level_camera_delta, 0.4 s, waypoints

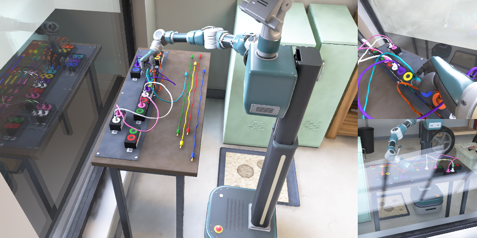R -153 1049 1451, 18 70 -69, -96 -1 -27, 0, tips 16 37 124, 16 60 125, 7 45 63, -11 43 55, -22 42 51. Base. Camera 1120, 0 69 73, 100 0 0

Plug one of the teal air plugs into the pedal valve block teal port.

R501500500500500500499t501521491i504477490m500500500r500500500l501499501 B500500500
